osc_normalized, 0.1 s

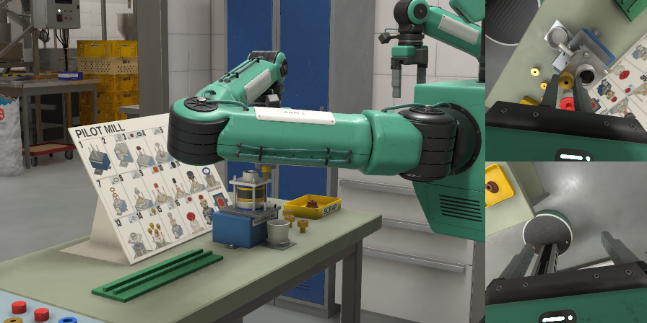R 417 -284 304, -1 -1 -100, 0 -100 1, 110. L 461 234 173, 0 0 -100, 77 64 0, 23. Camera -549 1366 440, 68 -71 -17, -72 -69 0

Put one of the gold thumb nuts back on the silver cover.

[0.000, 0.000, 0.000, 0.000, 0.000, 0.000, -1.00, -0.001, 0.001, 0.003, -0.004, 0.003, 0.347, 0.36]
